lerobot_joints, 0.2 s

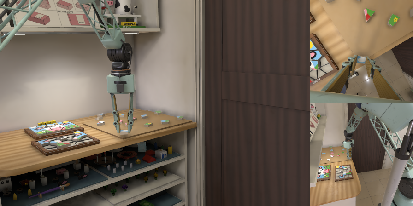R joints -22 42 98 0 40 152, 780 302 53, 0 0 -100, 76 -65 0, 34. Torso joints 7. Base. Camera -5 -884 425, 62 76 -18, 77 -64 -3
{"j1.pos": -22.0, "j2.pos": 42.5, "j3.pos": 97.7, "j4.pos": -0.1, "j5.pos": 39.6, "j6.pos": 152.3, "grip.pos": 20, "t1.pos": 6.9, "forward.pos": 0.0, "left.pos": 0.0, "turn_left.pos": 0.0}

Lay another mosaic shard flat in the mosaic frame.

{"j1.pos": -23.0, "j2.pos": 40.9, "j3.pos": 99.2, "j4.pos": -0.1, "j5.pos": 39.7, "j6.pos": 151.3, "grip.pos": 0, "t1.pos": 6.9, "forward.pos": 0.2, "left.pos": 0.0, "turn_left.pos": 0.0}
